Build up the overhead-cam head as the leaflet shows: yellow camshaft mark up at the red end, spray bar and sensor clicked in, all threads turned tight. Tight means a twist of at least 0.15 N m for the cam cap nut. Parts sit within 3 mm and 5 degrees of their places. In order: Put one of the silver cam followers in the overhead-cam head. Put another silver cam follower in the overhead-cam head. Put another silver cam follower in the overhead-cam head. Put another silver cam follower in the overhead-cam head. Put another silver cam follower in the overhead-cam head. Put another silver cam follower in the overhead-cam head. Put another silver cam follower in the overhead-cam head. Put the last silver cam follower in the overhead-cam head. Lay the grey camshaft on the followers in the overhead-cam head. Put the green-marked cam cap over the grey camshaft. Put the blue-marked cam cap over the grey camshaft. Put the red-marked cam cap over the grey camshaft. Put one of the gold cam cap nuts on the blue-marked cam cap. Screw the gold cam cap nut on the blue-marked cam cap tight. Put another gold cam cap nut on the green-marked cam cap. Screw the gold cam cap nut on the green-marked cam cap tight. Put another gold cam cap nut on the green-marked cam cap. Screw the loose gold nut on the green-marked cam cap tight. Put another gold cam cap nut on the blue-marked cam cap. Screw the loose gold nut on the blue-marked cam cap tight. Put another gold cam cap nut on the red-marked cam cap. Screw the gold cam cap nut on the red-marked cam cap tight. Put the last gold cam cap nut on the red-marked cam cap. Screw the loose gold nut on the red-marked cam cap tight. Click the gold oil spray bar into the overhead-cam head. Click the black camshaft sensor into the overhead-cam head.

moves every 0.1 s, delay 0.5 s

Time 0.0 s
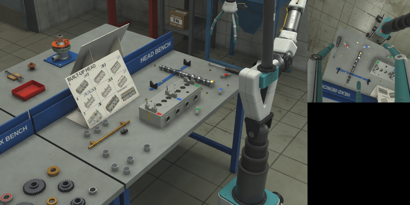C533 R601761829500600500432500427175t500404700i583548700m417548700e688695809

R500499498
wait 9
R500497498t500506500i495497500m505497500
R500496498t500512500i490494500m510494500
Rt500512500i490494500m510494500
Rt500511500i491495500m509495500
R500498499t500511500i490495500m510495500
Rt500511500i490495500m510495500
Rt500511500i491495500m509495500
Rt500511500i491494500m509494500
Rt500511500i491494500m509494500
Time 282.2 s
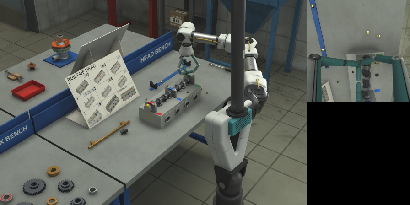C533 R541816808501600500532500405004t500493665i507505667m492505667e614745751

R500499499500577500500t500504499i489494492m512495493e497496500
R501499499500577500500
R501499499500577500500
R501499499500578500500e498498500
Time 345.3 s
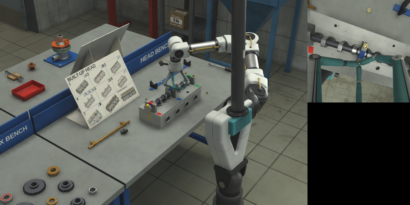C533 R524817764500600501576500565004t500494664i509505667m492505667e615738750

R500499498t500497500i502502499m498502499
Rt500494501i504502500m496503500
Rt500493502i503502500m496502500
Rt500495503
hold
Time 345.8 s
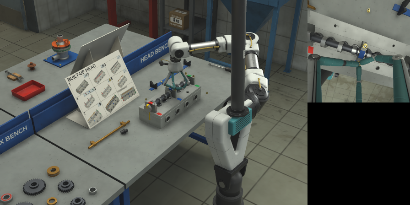C533 R524817764500600501576500565007t500493664i510505667m491506667e615738750

R501496499t500499501i499500500m500499500
R503490500t500500501i500500501
R508485503500497500500
R518487507500489500500
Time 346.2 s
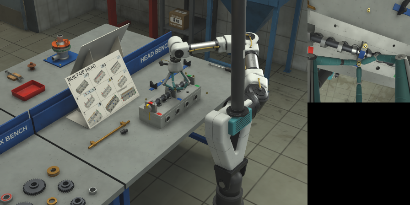C533 R524818764500600500576500565016t500487665i513507667m487508667e615738750

R531493509500477500500
R544501510500460500500
R553506510500446500500e547516493
R555510513500436499500e548518491
R553512517500430499500e544518490
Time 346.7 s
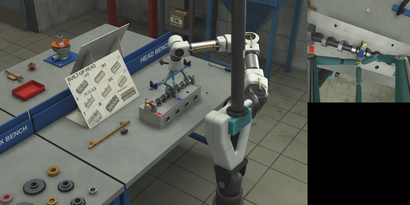C533 R524816764500600500576500565019t500484667i513508668m486508667e616738750

R549514521501428499500e537520491
R545515525500427499500e532516490
R541516529500427499500
R537516534500426499500
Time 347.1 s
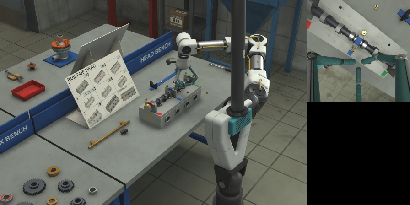C533 R537815768499600500547500588019t500485668i514508668m486507667e628741748

R534518538500426499500
R531520542501427500500
R529524544501428500500e501507501
R525527546501433500500
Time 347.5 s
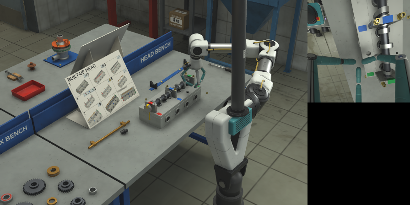C533 R553820775499600500471500596019t500485668i514508668m486507667e641747745

R520530543501445500500
R516532538501460500500
R513533528501476499500
R510531518
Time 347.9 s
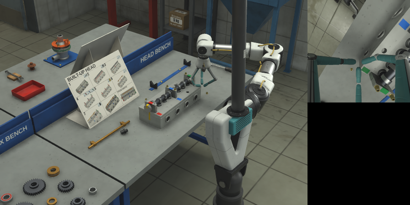C533 R564826787500600499410500545019t500485668i514508668m486507667e646751744

R506527509
R503521503
R502512500
R500505499
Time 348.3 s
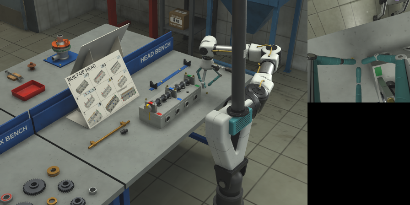C533 R571836802500600499402499481019t500485668i514508668m486507667e644753745

hold
hold
hold
R500504499500499501500
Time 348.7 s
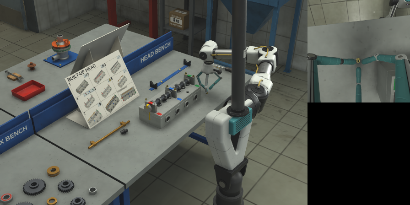C533 R574845807501600499404500471019t500485668i514508668m486507667e641755746

R499509499
R499511499501498501500
R499510499
R500506499
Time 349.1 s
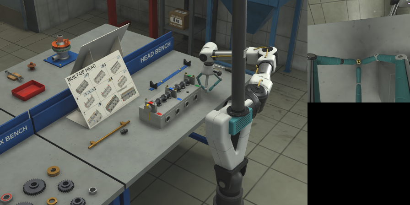C533 R574847807501600500404500471019t500485668i514508668m486507667e641756746

R500503499500500500500
R500500499
Rt500503500i497498500m502499501
Rt500505500i495497500m504498501
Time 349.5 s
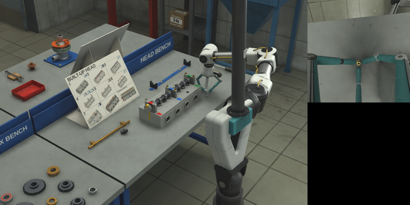C533 R573850807500600500404500470019t500485668i514508668m486507667e641756746

Rt500505500m504498500
Rt500505500i495497500m505498500
Rt500505500i495497500m505498500
Rt500501499i498499499m501499499
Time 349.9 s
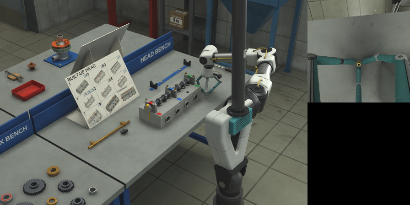C533 R573852808500600500405500470018t500485668i513508668m486507667e641757746

Rt500503497i496498496m504497496
Rt500505495i493496494m507496494
Rt500506496m508496495
Rm507496496
Ri493496496
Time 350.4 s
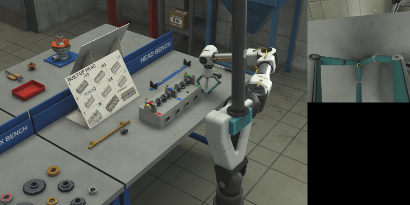C533 R573851808500600500405500470007t500490668i508505669m491505668e640757746

hold
hold
R500490498500498500500
R500481498500496500500e501493499
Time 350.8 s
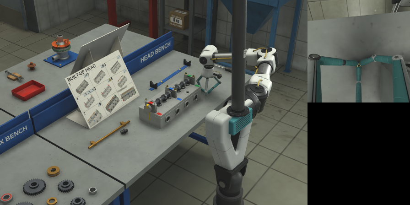C533 R573851808500600500405500470006t500492666i508505667m491505667e640757746

R500468498500490500500
R500457498500485500500
R500445499500477500500
R500436498500471500500
R496432495500467500500
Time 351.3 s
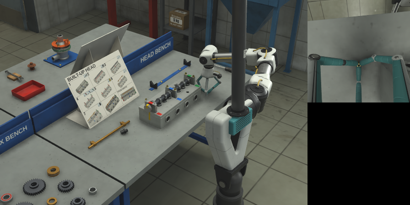C533 R573851808500600500405500470006t500492666i508505667m491505667e641757746

R491433491500465499500e495484501
R480443483500464499500e489483502
R468456474500463499500e485483503
R456472463500460499500
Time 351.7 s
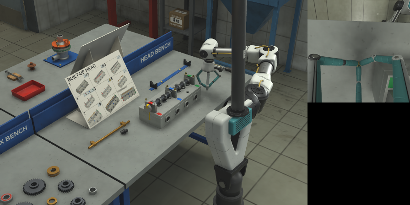C533 R573839808499600500410499456006t500492666i508505667m491505667e642754746

R446484456500456500500
R440491451499452500500
R437494449499450500500e468491508
R436496448500449500500e464489508
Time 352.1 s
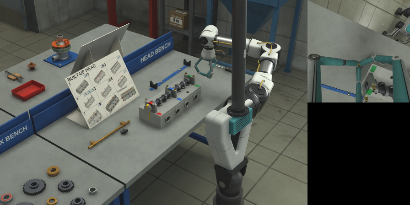C533 R572821806499600500430500429006t500492666i507505667m491505667e642749745

R436496447500448500500e460490508
R436496447500448500500e456490507
R436495447499448501500e452490506
R436496447499449501500
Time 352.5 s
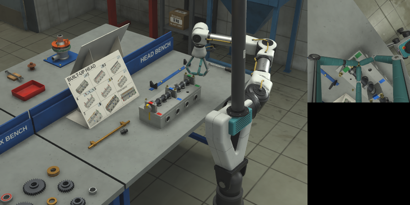C533 R558812795500600500468500405006t500492666i507505667m491505667e636745747

R436496448499450501500
R436496448500452501500t500504499
R437496449500455500500e442496497
R441496451500459500500e444493494
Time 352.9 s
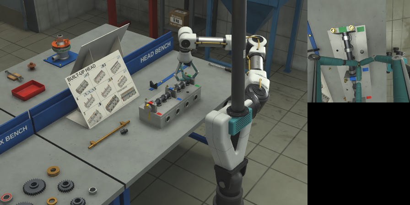C533 R535811776500600500532500405006t500492666i507505667m491505667e623741749

R445496454500463500500
R451497459500468501500
R457499464500472501500
R466505471500478501500
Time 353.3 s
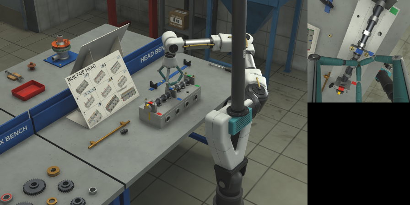C533 R514810760500600500578499437006t500492666i507505667m491505667e605739750

R474510478500482501500
R485515486499487501500e485509498
R493516493500491501500e494508500
R498512497
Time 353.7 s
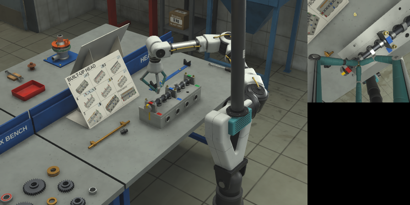C533 R496809745501600500597499476006t500491667i507505667m491505667e587737748

hold
Rt500505497
R500500499500500500500
hold
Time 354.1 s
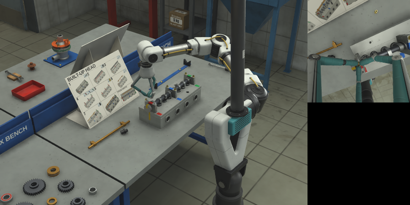C533 R486812737500600500600500499006t500491667i507505667m491505667e578739745

hold
R500499499500491500500
R501500499500483500500
R501502500500483499500
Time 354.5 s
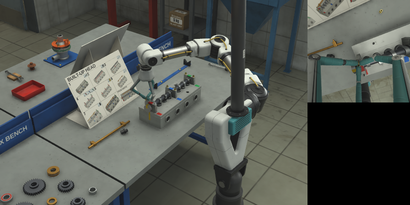C533 R486815736500600500600500503006t500491667i507505667m491505667e577740746

R501503499
R500504499
R500504498
hold
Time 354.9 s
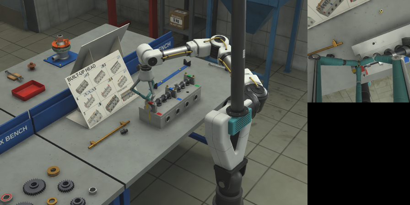C533 R486815736500600500600500503006t500491667i507505667m491505667e577740746

hold
hold
hold
R501498499500523501500t500506496i492495495m509496495e502496500
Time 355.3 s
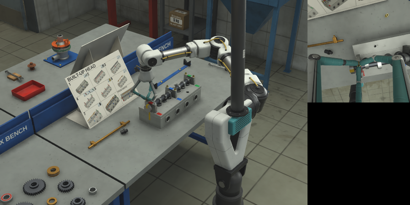C533 R486816737501600500598499519006t500491667i507505667m491505667e577741746

R501497498500546501500t500508495i490494494m511495494
R501497498500565500500
R500497498500571500500e499492498
R500497498501574500500
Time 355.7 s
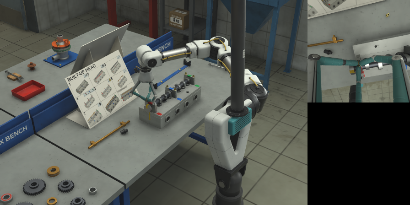C533 R486817736501600500598499520006t500491667i507504667m491505667e577742746

R500497498501574500500e501490498
R500498498500575500500
R500498499500575500500e500490498
R500498499500575500500
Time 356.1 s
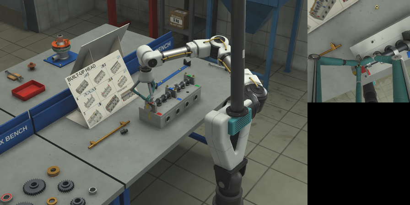C533 R486817736500600499600500491005t500491667i507504667m491505667e577740746

R500498499501574500500
R500498499500574500500e499490497
R500498499500574500500
R500498499500575500500e500488496
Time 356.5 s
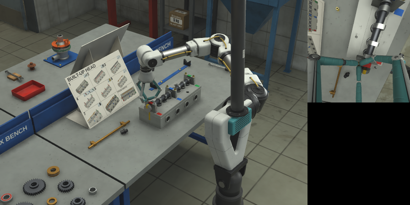C533 R486817736500600500553499415005t500491666i508504667m492505667e577737745

R500498499500575500500
R500498499500575500500e498487495
R500498499500575500500
R500498499500575500500
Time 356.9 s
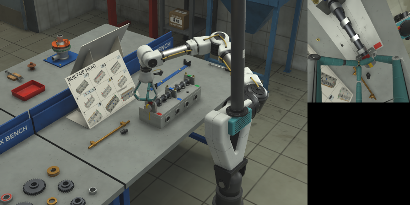C533 R486817736500600500483500401006t500492666i508505667m492505667e577734744

R500498499500575500500i488494493m510494493e497487494
R500498499500575500500
R500498499500574500500e496484492
R500498499500574500500
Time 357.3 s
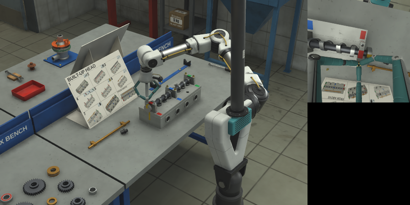C533 R486817736499600500411499455005t500492666i508505667m492505667e577730743

R501498499500575500500
R501498499500575500500e495485491
R501498499500575500500
R501498499500575500500e493483489
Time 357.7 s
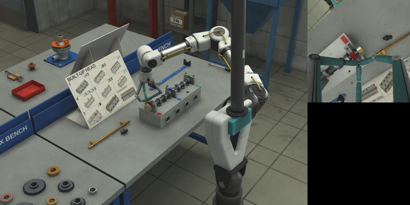C533 R486817736499600500403499526005t500492666i508504667m492505667e576726741

R501498499500575500500
R501498499500574500500e492484488
R501498499500571500500
R501498499500555500500
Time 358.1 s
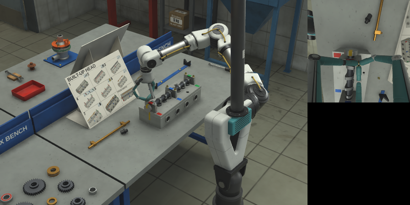C533 R486817736500600500464500593005t500492666i508504667m492505667e575721738

R501497499500536500500t500506497i491495495m508495495
Rt500502499i497498498m503498498
R501497498500502500500t500499500i500501500m500501500e499499499
R500497498500477501500i501501500m499501500e502505504
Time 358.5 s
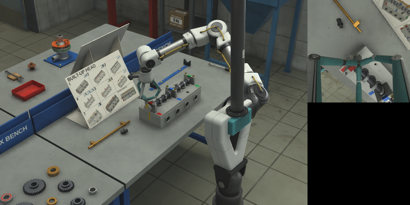C533 R486817736500600500535499594005t500491666i508504667m492505667e573715734

R500497498500452501500t500499499i502501500m498501500
R500498498500434500500t500498499i502501500m498501500
R501499499500426500500t500497500i503501500m497502500e506522515
R500499499500424500500t500498500m498501500
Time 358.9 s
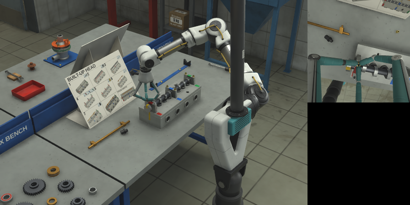C533 R486817736501600500582499557006t500491667i508504667m492504667e572712732

R500499499500423500500i502501500e504520512
R500499499500423500500
R500499498500423500500t500499501e505518510
R500499498500422500500
